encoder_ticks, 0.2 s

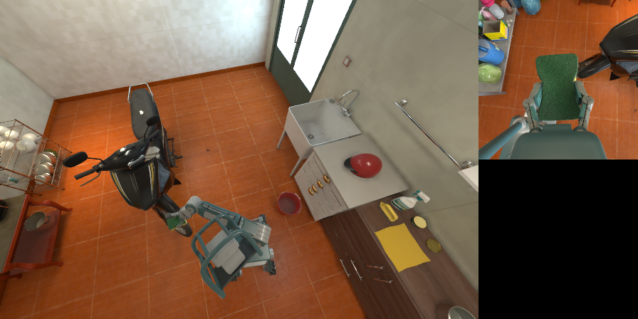R joints -62 -4 91 32 64 129, 151 453 483, -20 65 -74, 96 29 0, 46. Base. Camera -38 123 1493, 47 -6 -88, -13 -99 0
1339,1997,3086,2411,2776,3512,46,0,0,2048

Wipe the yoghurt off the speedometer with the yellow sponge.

1340,1998,3086,2412,2777,3511,45,40,14,2054
